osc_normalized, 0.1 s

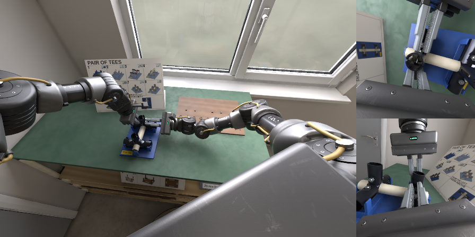R 589 -82 83, 53 85 0, 77 -48 42, 10. L 620 -34 83, 17 -21 -96, -82 51 -26, 8. Base. Camera 120 -32 655, 57 -27 -77, -43 -90 0

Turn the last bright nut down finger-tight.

[0.005, -0.006, 0.001, 0.172, 0.277, 0.001, 0.83, 0.000, 0.000, 0.000, 0.000, 0.000, 0.000, 0.99, 0.000, 0.000, 0.000]
